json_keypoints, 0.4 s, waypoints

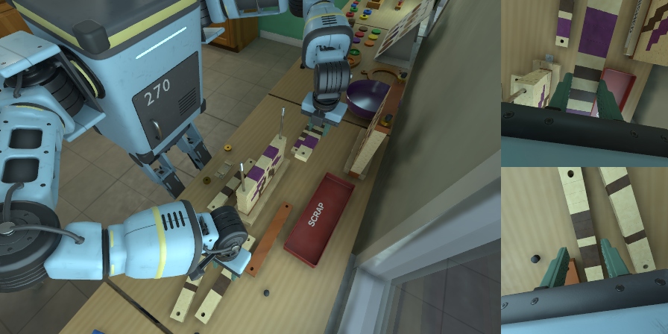R 463 -304 81, 0 -20 -98, -100 1 0, 48. L 510 167 217, 0 20 -98, 100 -3 0, 35. Base. Camera 600 -377 733, -31 49 -81, 86 51 -2
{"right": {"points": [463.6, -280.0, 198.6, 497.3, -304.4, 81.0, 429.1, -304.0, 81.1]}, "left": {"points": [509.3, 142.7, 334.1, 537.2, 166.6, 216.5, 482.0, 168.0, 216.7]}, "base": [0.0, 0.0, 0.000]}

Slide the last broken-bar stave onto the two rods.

{"right": {"points": [463.5, -279.9, 198.6, 497.1, -304.4, 81.0, 428.9, -304.0, 81.2]}, "left": {"points": [439.9, 42.1, 431.7, 462.4, 66.8, 314.2, 416.8, 66.8, 314.4]}, "base": [-0.2, 0.0, 0.000]}
